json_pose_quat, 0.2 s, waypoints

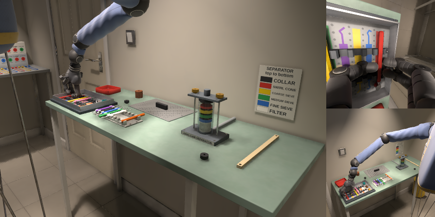R 864 71 870, 26 34 -91, 54 72 42, 10, tips 0 -17 158, 15 15 159, -15 16 159. Base. Camera -481 -652 1267, 94 12 -32, 13 -99 0
{"arm": {"position": [0.864, 0.071, 0.870], "rotation": [0.072, 0.309, 0.926, 0.206], "gripper": 0.010, "thumb": [0.000, -0.017, 0.158], "index": [0.015, 0.015, 0.159], "middle": [-0.015, 0.016, 0.159]}, "base": [0.000, 0.000, 0.000]}

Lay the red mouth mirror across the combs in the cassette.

{"arm": {"position": [0.865, 0.071, 0.881], "rotation": [0.072, 0.310, 0.925, 0.206], "gripper": 0.013, "thumb": [0.000, -0.019, 0.159], "index": [0.015, 0.016, 0.159]}}
